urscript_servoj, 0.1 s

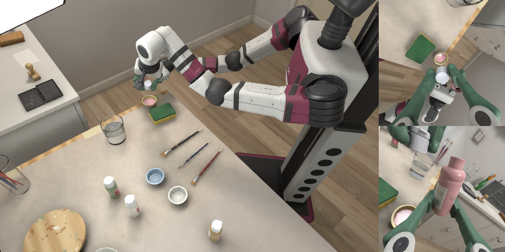R joints 41 8 50 -94 42 -102, 665 -46 100, 68 72 -17, 71 -59 38, 24. L joints 76 -4 56 20 -109 -55, 610 23 162, 19 -24 -95, 98 8 18, 25. Torso joints 628. Camera 381 719 819, 7 -62 -78, -99 -12 1
servoj([0.7139, 0.1479, 0.8729, -1.6326, 0.7262, -1.7852]) # right
rq_move(193) # right
servoj([1.3183, -0.0732, 0.9845, 0.3533, -1.9070, -0.9528]) # left
rq_move(190) # left
set_torso([0.628])

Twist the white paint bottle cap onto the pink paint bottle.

servoj([0.6960, 0.1277, 0.8597, -1.5593, 0.6816, -1.9108]) # right
rq_move(212) # right
servoj([1.3701, -0.0953, 0.9720, 0.3481, -1.8659, -0.7816]) # left
rq_move(212) # left
